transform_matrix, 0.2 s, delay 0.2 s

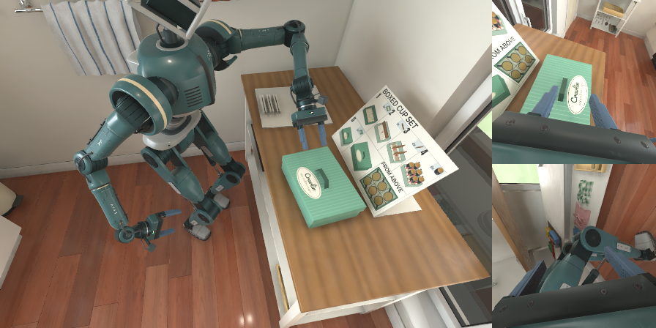R 105 -315 608, 40 77 -50, -17 -47 -86, 110. L 543 39 982, 53 -58 -62, -73 -68 1, 59. Base. Camera 604 -595 1616, -29 55 -78, 89 46 0
right matrix: 0.899 -0.169 0.404 0.105 -0.434 -0.473 0.767 -0.315 0.061 -0.865 -0.498 0.608; gripper: 0.110
left matrix: 0.425 -0.733 0.531 0.543 -0.450 -0.680 -0.579 0.039 0.786 0.007 -0.619 0.982; gripper: 0.059
base: 0.000 0.000 0.000

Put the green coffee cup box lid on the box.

left matrix: 0.425 -0.736 0.526 0.524 -0.452 -0.677 -0.581 0.049 0.784 0.009 -0.621 0.994
